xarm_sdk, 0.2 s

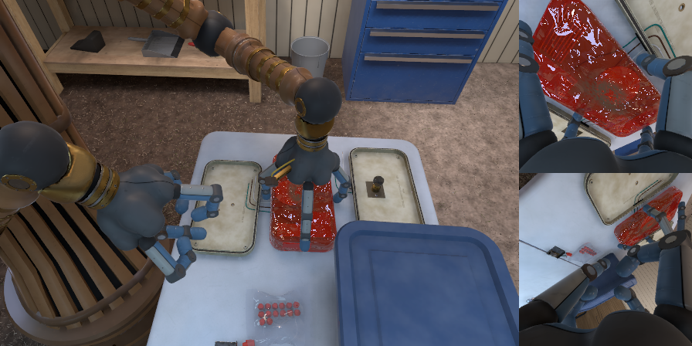R 553 227 179, 28 51 -82, 40 71 58, 15, tips 0 -1 179, 34 0 132, 0 34 132, -34 0 132. L 542 502 29, -2 -2 -100, -68 -74 3, 147, tips 0 83 179, 140 0 162, 0 -83 179, -141 0 162. Camera 865 117 707, -50 40 -77, 64 77 -2
right.set_servo_cartesian([552.7, 226.8, 178.5, 144.8, -0.2, 150.8])
right.set_gripper_position(67)
right.move_thumb(0.0, -0.5, 179.1)
right.move_index(34.2, 0.3, 132.4)
right.move_middle(0.2, 34.3, 132.3)
right.move_ring(-34.2, 0.0, 132.4)
left.set_servo_cartesian([541.8, 501.6, 28.8, 178.3, -0.1, -42.6])
left.set_gripper_position(638)
left.move_thumb(0.0, 83.2, 179.2)
left.move_index(140.1, -0.1, 162.4)
left.move_middle(0.4, -83.0, 179.4)
left.move_ring(-140.8, -0.4, 162.1)

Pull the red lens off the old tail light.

right.set_gripper_position(66)
right.move_thumb(0.0, -0.3, 179.0)
right.move_index(34.3, 0.3, 132.4)
right.move_middle(0.2, 34.4, 132.2)
right.move_ring(-34.3, 0.0, 132.3)
left.set_servo_cartesian([541.7, 501.6, 28.7, 178.3, -0.1, -42.6])
left.set_gripper_position(688)
left.move_thumb(0.0, 89.1, 179.2)
left.move_index(144.1, -0.1, 159.4)
left.move_middle(0.4, -88.0, 179.4)
left.move_ring(-142.7, -0.4, 160.2)
